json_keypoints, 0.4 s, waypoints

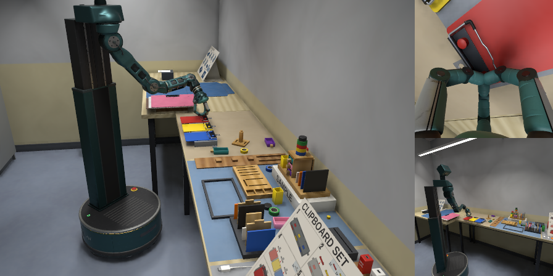R 363 440 842, 20 7 -98, -95 25 -17, 0, tips 0 -6 134, 6 4 134, -6 4 134. Base. Camera 1568 -1176 1569, -54 74 -40, 81 59 1
{"arm": {"points": [339.8, 431.5, 959.7, 372.8, 437.9, 844.1, 353.7, 442.8, 840.6], "thumb": [0.0, -6.3, 134.3], "index": [6.3, 3.6, 134.2], "middle": [-6.2, 3.6, 134.5]}, "base": [0.0, 0.0, 0.000]}

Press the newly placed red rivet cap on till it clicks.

{"arm": {"points": [366.3, 405.7, 1001.8, 402.0, 411.5, 885.5, 363.1, 422.8, 881.3], "thumb": [0.0, -18.4, 136.3], "index": [16.3, 9.6, 136.3], "middle": [-16.2, 9.6, 136.5]}, "base": [0.3, 0.0, 0.000]}
